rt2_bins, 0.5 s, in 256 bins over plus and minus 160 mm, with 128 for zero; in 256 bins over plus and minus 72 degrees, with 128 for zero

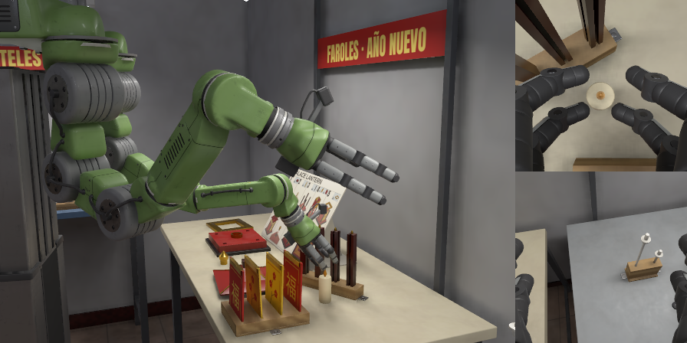R 545 -450 437, 87 0 -50, 0 -100 0, 126, tips 18 -74 147, 18 74 147, -18 74 147, -18 -74 147. L 628 46 118, 56 10 -82, 17 -99 0, 29, tips 18 28 144, 18 -18 142, -18 -18 142, -18 18 142. Base. Camera 267 -1170 576, 15 98 -17, 99 -15 -2

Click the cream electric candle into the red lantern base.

0 128 128 128 128 128 128 0 128 128 128 128 128 128 128 128 128 128 128 128 136 129 96 128 128 127 150 128 134 130 128 115 132 128 115 132 128 141 132 128 128 128
